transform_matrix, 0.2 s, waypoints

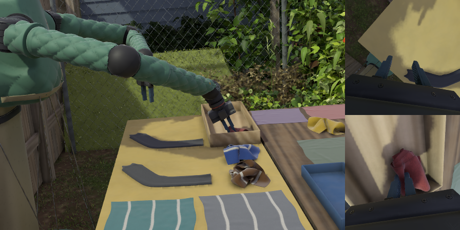R 946 -122 45, 40 2 -92, 91 5 40, 11. L 560 170 142, -1 1 -100, 64 -77 -1, 50. Base. Camera 820 -2072 679, -6 96 -27, 100 4 -8
right matrix: -0.055 0.914 0.401 0.946 0.998 0.050 0.024 -0.122 0.002 0.402 -0.916 0.045; gripper: 0.011
left matrix: 0.766 0.643 -0.005 0.560 0.643 -0.766 0.007 0.170 0.000 -0.008 -1.000 0.142; gripper: 0.050
base: 0.000 0.000 0.000

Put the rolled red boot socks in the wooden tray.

right matrix: -0.055 0.932 0.357 0.940 0.998 0.051 0.019 -0.122 0.000 0.358 -0.934 0.031; gripper: 0.000
left matrix: 0.766 0.643 -0.005 0.560 0.643 -0.766 0.008 0.170 0.002 -0.009 -1.000 0.142
